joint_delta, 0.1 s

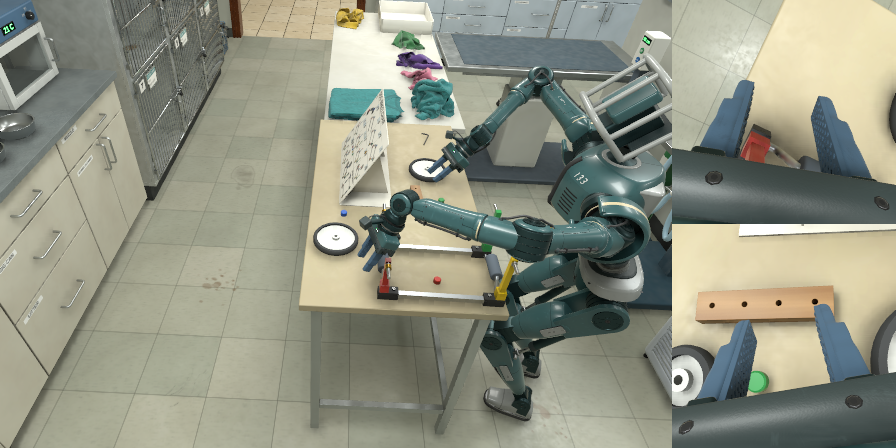R joints 121 49 -136 118 -126 28 62, 524 -164 915, 61 35 -71, 50 -87 0, 45. L joints 114 43 -122 67 -88 67 53, 640 399 972, 37 21 -90, 50 -86 0, 45. Torso joints 328. Base. Camera 478 1287 1882, 20 -73 -66, -95 -30 4

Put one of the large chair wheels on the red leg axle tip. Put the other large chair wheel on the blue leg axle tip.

R500501498498502497498500 L500498500499501501501500 B506494475
